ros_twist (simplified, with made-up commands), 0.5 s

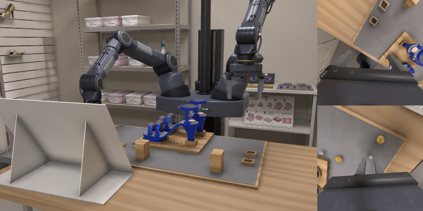R 630 -273 831, 0 0 -100, 46 -89 0, 24. L 401 270 994, 0 0 -100, 50 -87 0, 110. Base. Camera 1524 409 1199, -89 -40 -22, -40 91 -2

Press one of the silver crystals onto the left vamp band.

right_twist: {linear: {x: 0.003, y: -0.002, z: -0.041}, angular: {x: 0.00, y: -0.01, z: 0.00}}
right_gripper: {position: 0.024}
left_twist: {linear: {x: 0.000, y: 0.000, z: 0.000}, angular: {x: 0.00, y: 0.00, z: 0.00}}
left_gripper: {position: 0.110}
cmd_vel: {linear: {x: 0.000, y: 0.000}, angular: {z: 0.000}}
